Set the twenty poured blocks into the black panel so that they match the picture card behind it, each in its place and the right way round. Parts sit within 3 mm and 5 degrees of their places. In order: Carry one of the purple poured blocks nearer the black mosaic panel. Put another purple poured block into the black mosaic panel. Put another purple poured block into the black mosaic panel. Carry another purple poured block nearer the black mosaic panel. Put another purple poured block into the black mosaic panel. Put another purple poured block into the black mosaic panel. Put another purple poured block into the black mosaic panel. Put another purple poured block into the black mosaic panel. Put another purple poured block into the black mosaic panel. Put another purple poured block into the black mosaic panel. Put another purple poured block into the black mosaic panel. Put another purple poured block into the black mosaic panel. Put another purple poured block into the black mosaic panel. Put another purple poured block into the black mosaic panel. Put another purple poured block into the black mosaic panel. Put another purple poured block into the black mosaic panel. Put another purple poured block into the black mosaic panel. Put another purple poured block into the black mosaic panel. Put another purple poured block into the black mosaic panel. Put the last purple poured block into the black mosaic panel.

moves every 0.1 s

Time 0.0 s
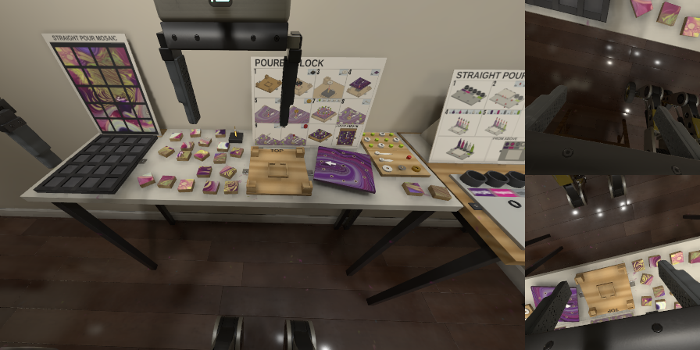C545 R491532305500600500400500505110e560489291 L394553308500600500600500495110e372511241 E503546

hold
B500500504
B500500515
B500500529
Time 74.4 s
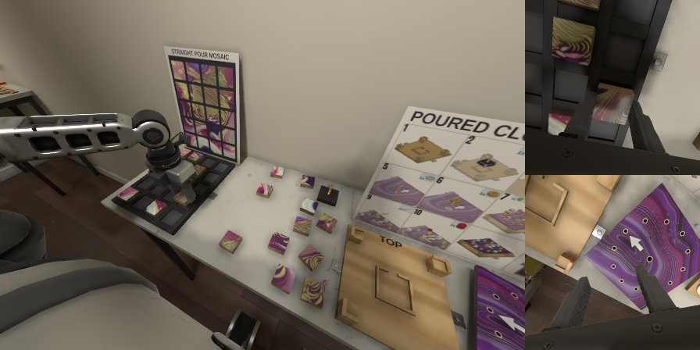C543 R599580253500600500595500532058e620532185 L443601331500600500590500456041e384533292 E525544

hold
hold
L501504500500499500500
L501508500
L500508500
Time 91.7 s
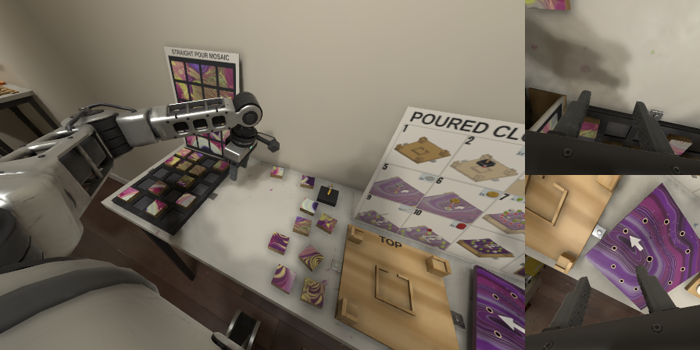C543 R599580253500600500595500532058e620532185 L483598351482598509458501409058e422546324 E525544

L549499456497498494500
L549500456496499493500
L548500456496499493500
L548500456497498494500
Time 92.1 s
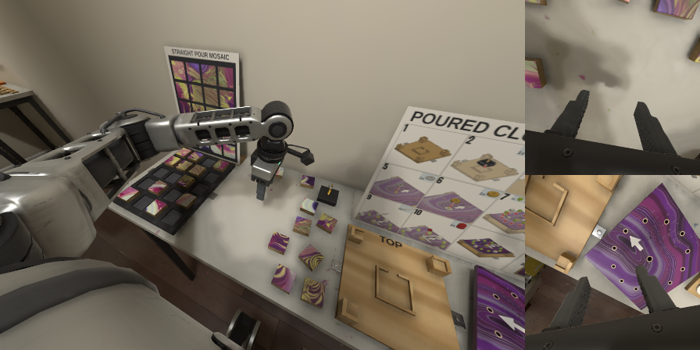C543 R599580253500600500595500532058e620532185 L504597332492600504460500408058e434549327 E525544

L548500457497498494500
L546500459498499494500
L542500462498499495500
L532501471
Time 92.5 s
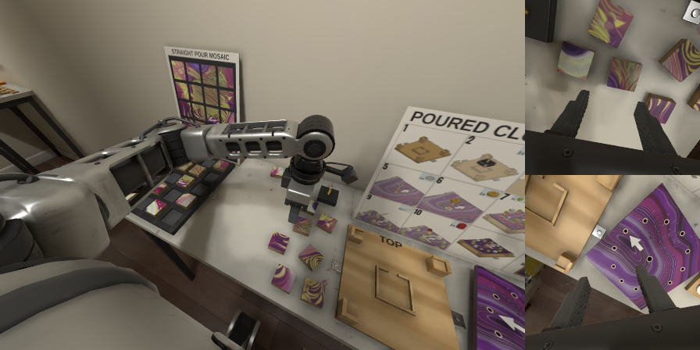C543 R599580253500600500595500532058e620533185 L522597315499600501462500408058e451554327 E525544

L520503482499500498500
L509503492
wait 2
L500500500
L500502500
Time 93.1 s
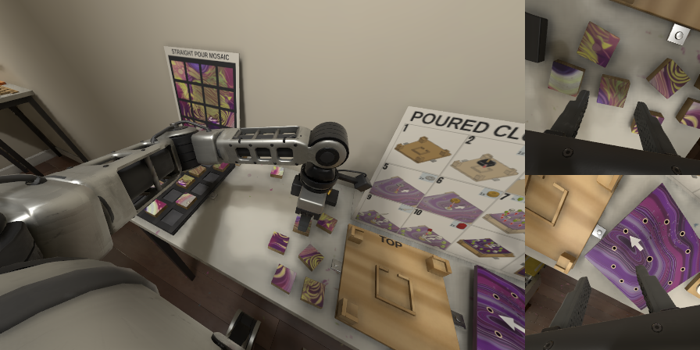C543 R599580253500600500595500532058e620533185 L526598311500600500462500408058e456555327 E525544

L500512500
L499523500e497506498
L499524500
L500518500
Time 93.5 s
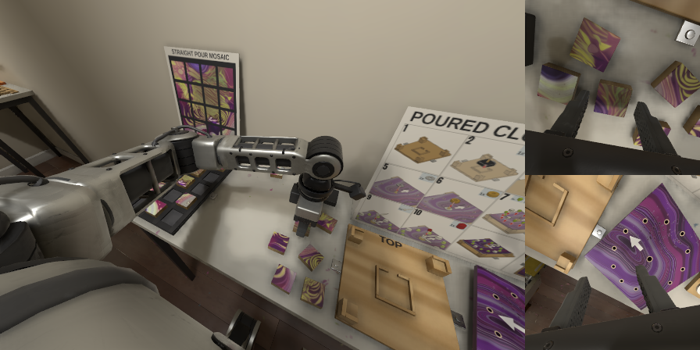C543 R599580253500600500595500532058e620532185 L526606311500600500462500408058e455558326 E525544

L500510500
L500503500500499500460
L500500500500499500460
L500500500500500500460
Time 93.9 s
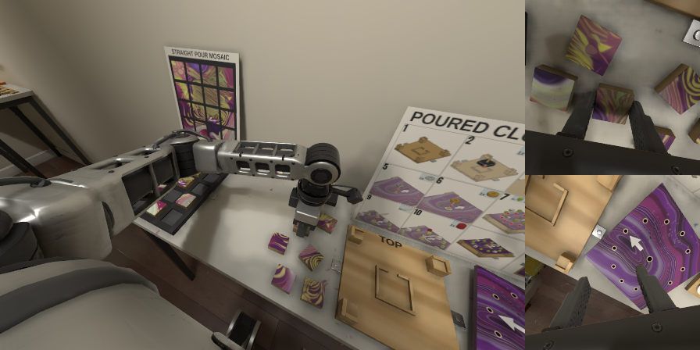C543 R599580253500600500595500532058e620533185 L526608311500600500462500407044e455559325 E525544

L500500500500500500490
L500498500500500500490
L500486500500500500490
L497474503
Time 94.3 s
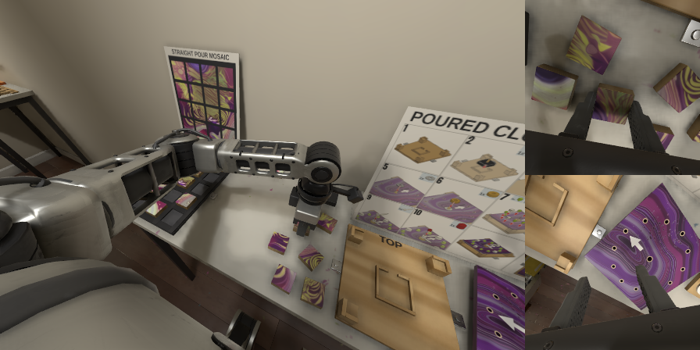C543 R599580253500600500595500532058e620532185 L526606311500600500462500407041e455558326 E525544

L482472515500501500500
L466478528
L455487537
L451496541500501501500
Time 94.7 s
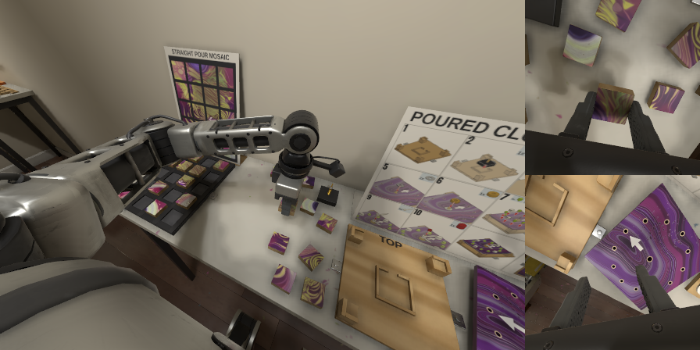C543 R599580253500600500595500532058e620533185 L513597322501600500461500408041e442552327 E525544

L449500542
L449501543500501500500
L449500543500502500500
L449500543
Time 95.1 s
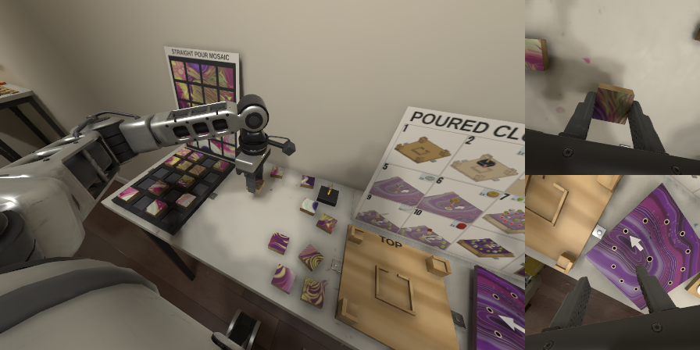C543 R599580253500600500595500532058e620533185 L491597340500600500459500409041e422549323 E525544

L449500543500501500500
L449500542500501500500
L449500542e479488490
L449500542501502501500e484489492
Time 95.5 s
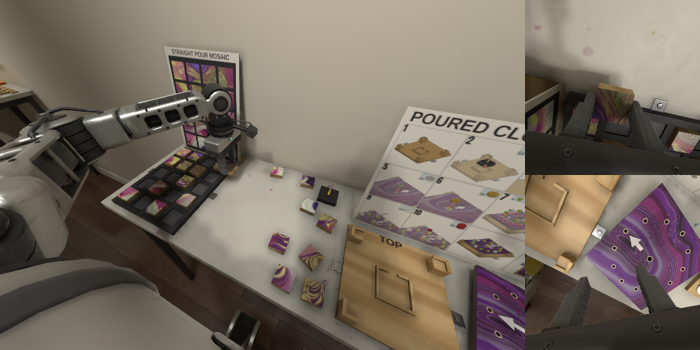C543 R599580253500600500595500532058e620532185 L469597359500600499458499409041e410545318 E525544

L451501542
L455503538
L468509527
L482515515
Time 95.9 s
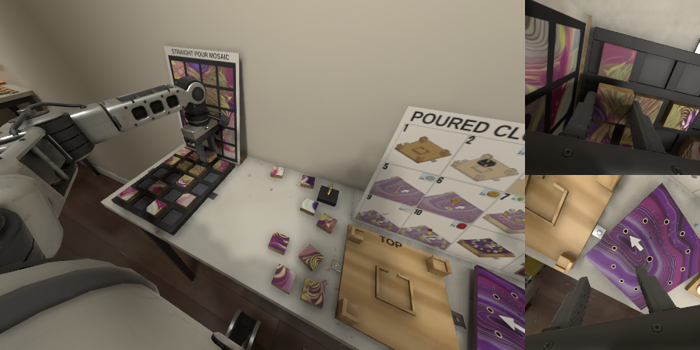C543 R599580253500600500595500532058e620532185 L451598375500600500457500410041e408543317 E525544

L493512506500501500500
hold
hold
hold
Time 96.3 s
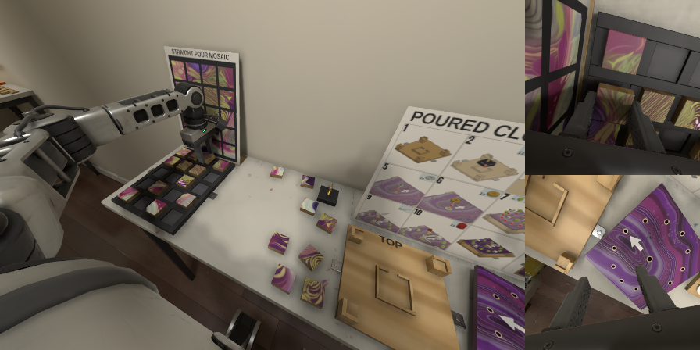C543 R599580253500600500595500532058e620532185 L449601376500600500456500410041e408544317 E525544

L502504500
L502509500
L501509500
L501507500
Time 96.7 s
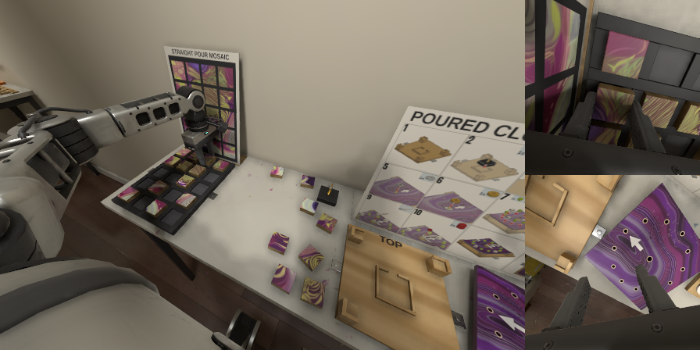C543 R599580253500600500595500532058e620532185 L449604376500600500456500410041e408545317 E525544

L501506500
L500506500
hold
L501503500
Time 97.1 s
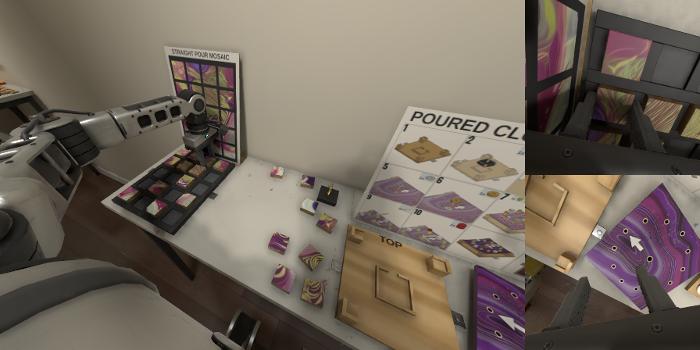C543 R599580253500600500595500532058e620532185 L449606376500600500456500410041e408546317 E525544

L501501500500500500500
hold
L501501500500500500510
L501501500500500500508
hold
